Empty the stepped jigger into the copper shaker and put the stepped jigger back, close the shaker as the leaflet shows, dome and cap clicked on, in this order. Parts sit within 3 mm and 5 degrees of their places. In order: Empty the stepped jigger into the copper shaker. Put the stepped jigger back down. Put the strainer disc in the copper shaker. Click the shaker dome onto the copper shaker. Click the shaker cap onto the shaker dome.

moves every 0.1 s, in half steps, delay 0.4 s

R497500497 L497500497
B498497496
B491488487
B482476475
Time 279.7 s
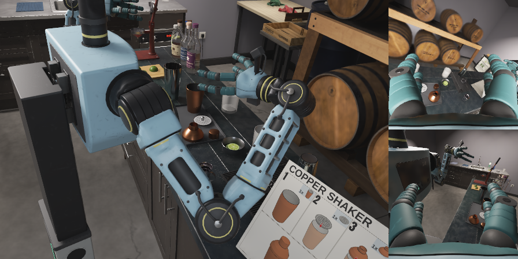C534 R522587446431507572571490570112t519434631i519566631m481566631r481434631e521638371 L454580557600507497501457410112t519566631i519434631m481434631r481566631e394648535

R498498486 B473465463
L498490477 B467456454
B462451448
B461450447
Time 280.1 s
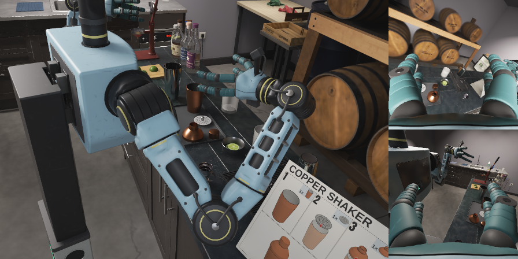C534 R522587443432508573573491568112t519434631i519566631m481566631r481434631e519638368 L456581555600507495498456410112t519566631i519434631m481434631r481566631e395648533

B463453449
B468458454
B474466463
B482477475
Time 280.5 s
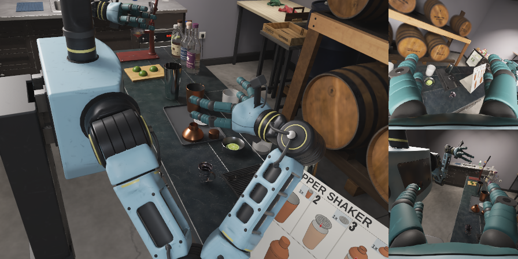C534 R519587405443507582581490558112t519434631i519566631m481566631r481434631e507638337 L468580525598507482486457411112t519566631i519434631m481434631r481566631e404648516

B492489488
hold
hold
L505504508
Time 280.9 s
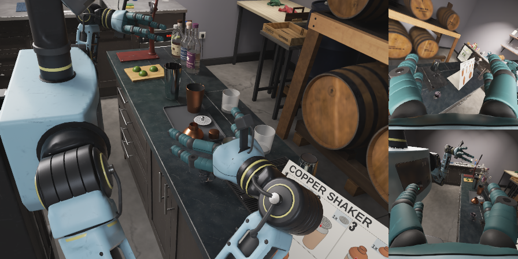C534 R511587375453507588587490548112t519434631i519566631m481566631r481434631e491638306 L475580500595507470476457413112t519566631i519434631m481434631r481566631e412648498

hold
hold
hold
hold
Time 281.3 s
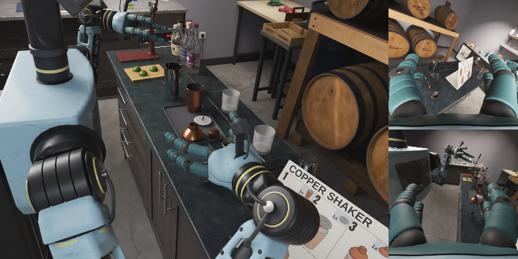C534 R511587374454507588588490547112t519434631i519566631m481566631r481434631e488638302 L477580500595507469475457414112t519566631i519434631m481434631r481566631e413648494

hold
hold
hold
hold
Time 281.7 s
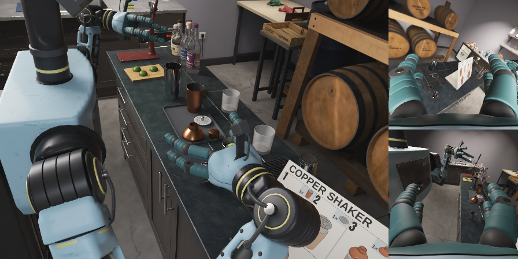C534 R510587372454507588588490547112t519434631i519566631m481566631r481434631e488638302 L476580498595507469475457413112t519566631i519434631m481434631r481566631e413648495

hold
R497502498 L497502498
R498510499e500510500 L498510499e500510500
R497522501e500524500 L498524499e500524500
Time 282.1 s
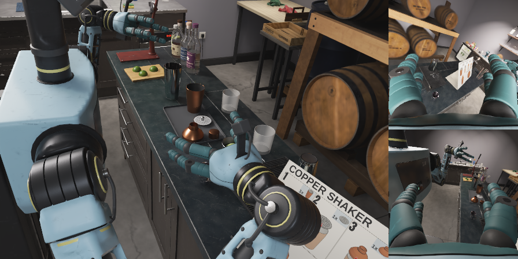C534 R511587373454507588588490547112t519434631i519566631m481566631r481434631e488638302 L477580499595507469475457413112t519566631i519434631m481434631r481566631e413648494

R498538499e500540500 L498538499e501540503
R498552499e499552502 L498552499e499552497
R498566499e493560503 L496564500e500562488
R497564498e494560501 L496564500e499562490
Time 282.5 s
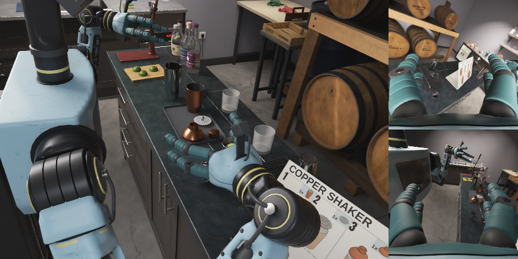C534 R511588373454507588588490547112t519434631i519566631m481566631r481434631e488638302 L477581499595507469475457413112t519566631i519434631m481434631r481566631e413649494

R496560500e497558501 L496560500e500560496
R496558500e498558499 L497558498e501558498
R497558501e500558500 L498558499e500558500
R498558499e500558500 L498558499e500558500
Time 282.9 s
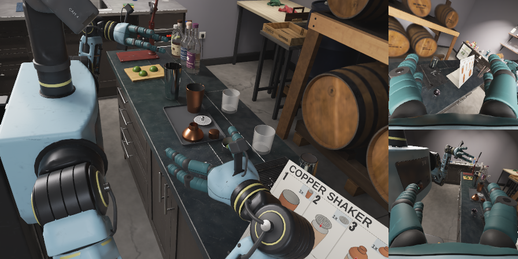C534 R511596373454507588588490547112t519434631i519566631m481566631r481434631e488645302 L477590499595507469475457413112t519566631i519434631m481434631r481566631e413656494

R498556499e500556500 L498556499e499556502
R497554498e500556500 L497554498e499556502
R497552498e501554498 L497552498e501554503
R497554498e500556500 L497554498e499554502
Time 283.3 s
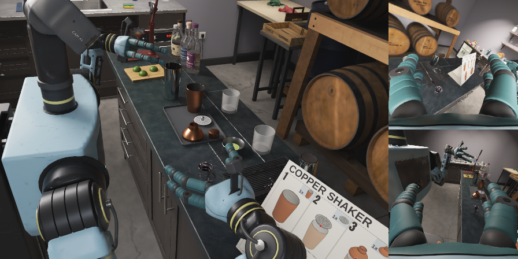C534 R511606373454507588588490547112t519434631i519566631m481566631r481434631e487655302 L477600499595507469475457413112t519566631i519434631m481434631r481566631e413666493

R498556499e500556500 L497554501e500556500
R498556499e500556500 L497554501e500556500
R497554501e500554500 L497554501e501554503
R497546501e506552499 L498548499e499550509
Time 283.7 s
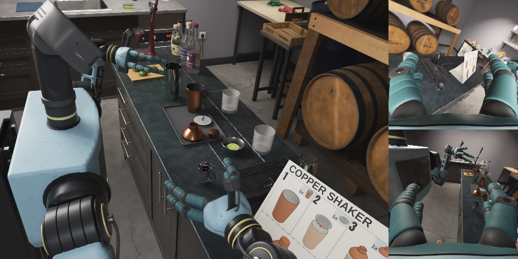C534 R511615373454507588588490547112t519434631i519566631m481566631r481434631e487664302 L477609499595507469475457413112t519566631i519434631m481434631r481566631e413675493

R496534500e508542498 L497536498e500540514
R497520498 Le499524513
hold
hold
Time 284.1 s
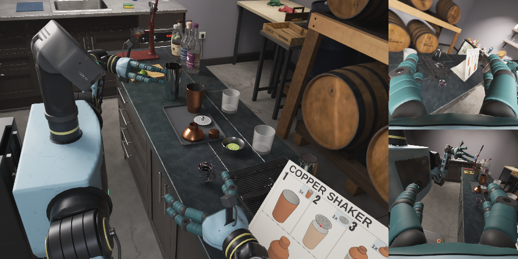C534 R511624373454507588588490547112t519434631i519566631m481566631r481434631e487673302 L477618499595507469475457413112t519566631i519434631m481434631r481566631e413684493

hold
hold
hold
L508510498503502502500t500489500i500511500m500511500r500489500
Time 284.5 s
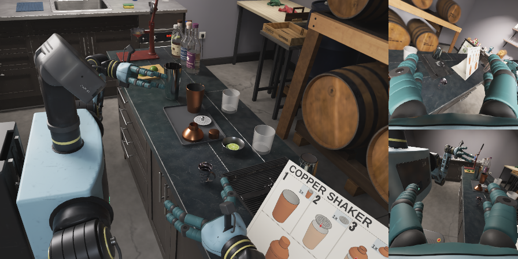C534 R511628373454507588588490547112t519434631i519566631m481566631r481434631e488679302 L476621499595507469475457413112t519566631i519434631m481434631r481566631e413689495

L522522495508504505500t500488500i500512500m500512500r500488500
L542542489517508511500t500489500i500512500m500512500r500488500
L560558483523512517500t500489500i500511500m500511500r500489500
L576574477529516521500t500489500i500511500m500511500r500489500
L584586468533518523500t500489500i500511500m500511500r500489500
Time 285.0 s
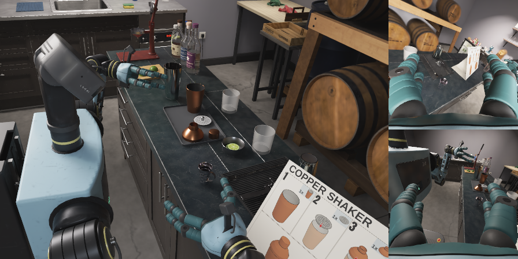C534 R511628373454507588588490547112t519434631i519566631m481566631r481434631e488679302 L477622499595508469475457413106t519561632i519438632m481438632r481562632e413689495

L586592457536518525500t500499500i500503500m500503500r500497500
L584594449538518526500t500489499i500517499m500517499r500483499
L580594439538518526500t500497500i500504500m500504500r500496500
L576596434538518526500t500486499i500519498m500519498r500481498
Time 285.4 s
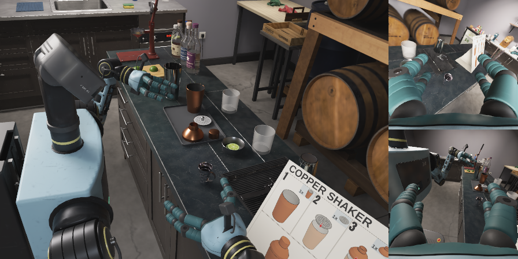C534 R511628373454507588588490547112t519434631i519566631m481566631r481434631e488679302 L487631496591520464472466410079t519547631i519452631m481452631r481548631e412689495

L575596433538518526500t500502500i500497500m500497500r500503500
L570596433536518525500
L565592437535518524500
L558584442531516522500i500495500m500495500r500505500
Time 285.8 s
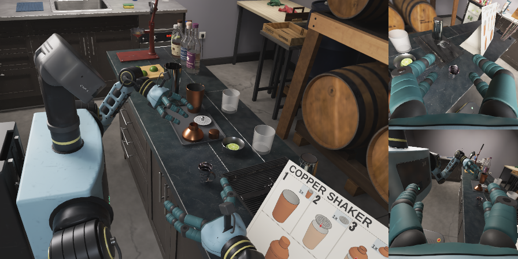C534 R511628373454507588588490547112t519434631i519566631m481566631r481434631e488679302 L502647488582541461466480408060t519539631i519462631m481462631r481538631e410686499

L545568455527512517500
L532548468520508513500
L516528482
hold
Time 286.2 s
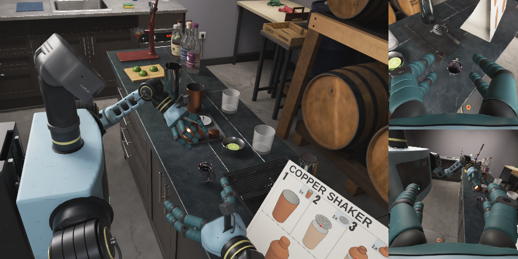C534 R511628373454507588588490547112t519434631i519566631m481566631r481434631e488679302 L513663477571559463458493409064t519540631i519461631m481461631r481539631e413678508

hold
hold
L497498501500502500500
hold
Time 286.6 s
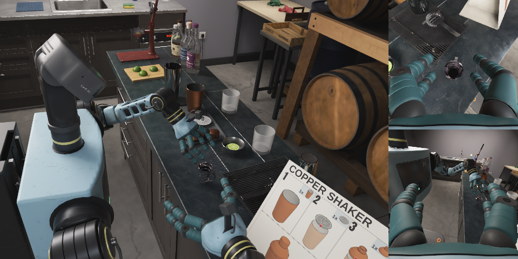C534 R511628373454507588588490547112t519434631i519566631m481566631r481434631e488679302 L519671472565568466454500411065t519541631i519459631m481459631r481541631e421671514

hold
hold
L493508503502502501500t500498500i500503500m500503500r500497500
L486520508504504505500t500493499i500511499m500511499r500489499e488504497
L472540515505508510500t500497500i500504500m500504500r500496500e473502495
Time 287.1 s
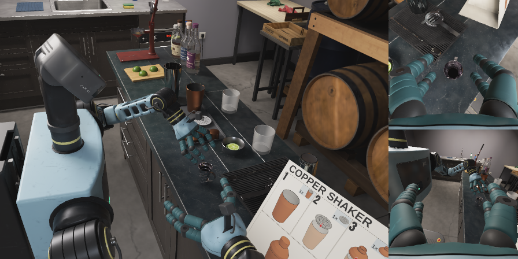C534 R511628373454507588588490547112t519434631i519566631m481566631r481434631e488679302 L519671472565568466454500411065t519541631i519459631m481459631r481541631e421671514

L463554522508512514500t500491499i500513498m500513498r500487498e463500496
L465562523508512514500t500500501i500499500m500499500r500502500e464498497
L475562517509510513500i500498500m500498500r500502500e476500497
L492556505
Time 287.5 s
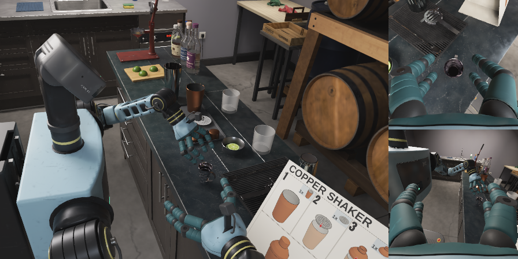C534 R511628373454507588588490547112t519434631i519566631m481566631r481434631e488679302 L518673472563570466452500412057t519537631i519464631m481464631r481536631e420671514

L509550494504504505500t500501500
L518546486
L522544483t500499499i500501500m500501500r500499500
L519538484t500496500i500507500m500507500r500493500
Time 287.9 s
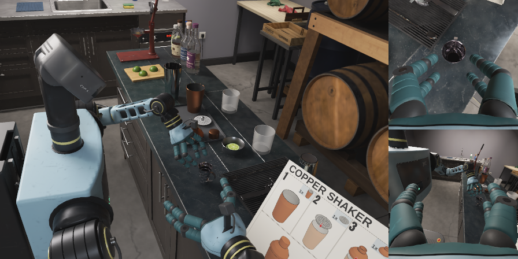C534 R511628373454507588588490547112t519434631i519566631m481566631r481434631e488679302 L513683476556575465447500415053t519535631i519466631m481466631r481534631e415672513

L517532487t500495500i500505500m500505500r500495500
L511520490t500488500i500512500m500512500r500488500
L505512496t500495499i500507499m500507499r500493499
Lt500496500i500504500m500504500r500496500
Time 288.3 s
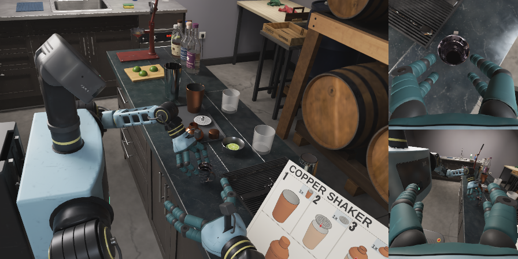C534 R511628373454507588588490547112t519434631i519566631m481566631r481434631e488679302 L516691474554577465446500416054t519535631i519465631m481465631r481535631e416673512

Lm500501500r500499500
Lt500492499i500511498m500509498r500491498
Lt500486497i500520495m500518495r500482495
Lt500483495i500525492m500522492r500478492
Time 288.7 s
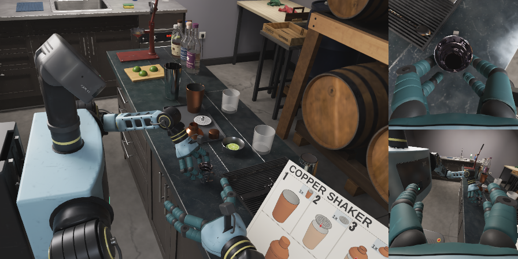C534 R511628373454507588588490547112t519434631i519566631m481566631r481434631e488679302 L518694472554577465446500416040t519528631i519472631m481474631r481526631e418675511

Lt500484495i500524492m500516494r500484494
Lt500483495i500526492m500510497r500490497
Lt500485496i500524493m500502500r500498500
Lt500486497i500521494m500499501r500501501
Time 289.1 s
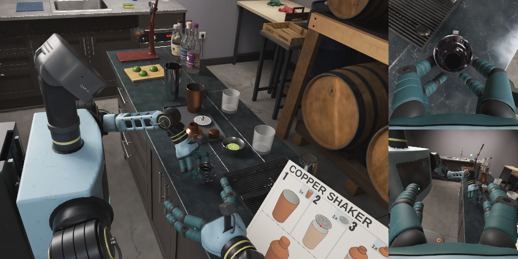C534 R511628373454507588588490547112t519434631i519566631m481566631r481434631e488679302 L518695472554577465446500416037t519526631i519473631m481484628r481516628e418675511

Lt500488497i500519495m500498501r500502501
Lt500489498i500517496m500496502r500504502
Lt500490498i500515496m500495502r500505502
Lt500491498i500514496m500495502r500505502
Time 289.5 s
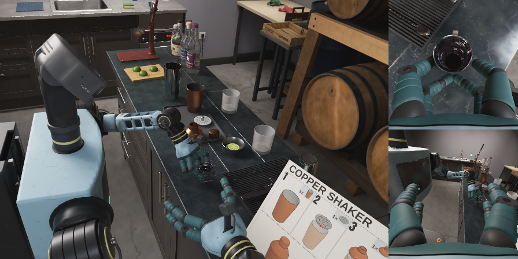C534 R511628373454507588588490547112t519434631i519566631m481566631r481434631e488679302 L518695472554577465446500416037t519526631i519473631m481493626r481507626e418675511

L496498500i500514497m500496501r500504501
Lt500492498i500513497m500497501r500503501
Lt500491498i500514497m500499500r500501500
L498498499t500490498i500516496m500501500r500499500
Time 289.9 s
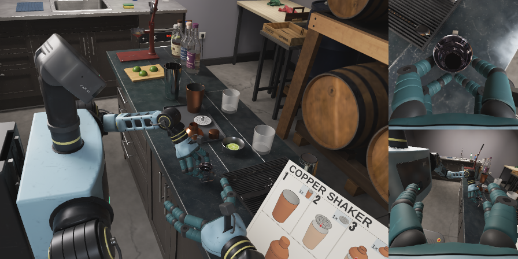C534 R511628373454507588588490547112t519434631i519566631m481566631r481434631e488679302 L518695472554576465446500416037t519526631i519473631m481490627r481510627e418675511

Lt500489497i500517495m500503499r500497499
Li500518495
L498496503500496500500i500517495
L498490511498492499500t500490498i500516496m500500499r500500499
